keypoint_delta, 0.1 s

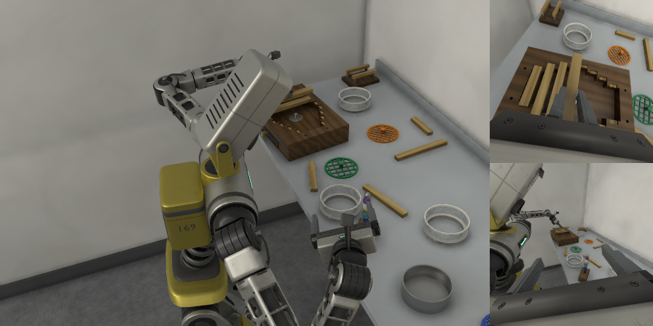R 143 830 874, 6 12 99, 97 -26 -2, 110. L 68 1013 1725, 60 74 30, 42 3 -91, 21. Base. Camera 1174, -5 61 79, 100 8 0

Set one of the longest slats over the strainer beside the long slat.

R500500500 L519522495482502538500498499
